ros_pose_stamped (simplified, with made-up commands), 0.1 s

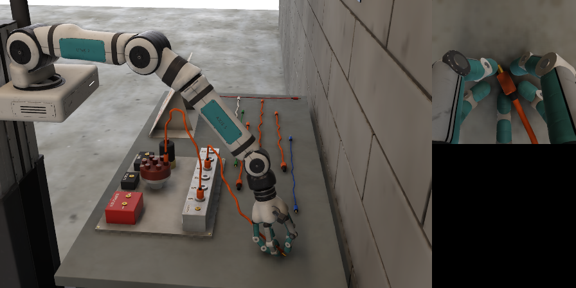R 776 -193 12, 29 -20 -94, -78 52 -35, 35, tips 0 -26 146, 24 -8 146, 15 20 147, -15 21 146, -24 -8 146. Base. Camera 702 -1283 832, -9 90 -42, 100 10 0
pose: {position: {x: 0.7761, y: -0.1932, z: 0.0115}, orientation: {x: -0.466, y: 0.867, z: -0.157, w: 0.081}}
gripper: {position: 0.0350}
thumb: {thumb_x: 0.0000, thumb_y: -0.0255, thumb_z: 0.1462}
index: {index_x: 0.0239, index_y: -0.0079, index_z: 0.1463}
middle: {middle_x: 0.0150, middle_y: 0.0204, middle_z: 0.1465}
ring: {ring_x: -0.0150, ring_y: 0.0208, ring_z: 0.1463}
little: {little_x: -0.0240, little_y: -0.0079, little_z: 0.1463}
base: {forward: 0.0000, left: 0.0000, turn_left: 0.000}

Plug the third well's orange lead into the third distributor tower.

pose: {position: {x: 0.7739, y: -0.1924, z: 0.0114}, orientation: {x: -0.466, y: 0.867, z: -0.157, w: 0.081}}
gripper: {position: 0.0264}
thumb: {thumb_x: 0.0000, thumb_y: -0.0221, thumb_z: 0.1462}
index: {index_x: 0.0202, index_y: -0.0062, index_z: 0.1462}
middle: {middle_x: 0.0123, middle_y: 0.0168, middle_z: 0.1465}
ring: {ring_x: -0.0130, ring_y: 0.0171, ring_z: 0.1463}
little: {little_x: -0.0203, little_y: -0.0069, little_z: 0.1462}
base: {forward: -0.0001, left: -0.0001, turn_left: 0.000}
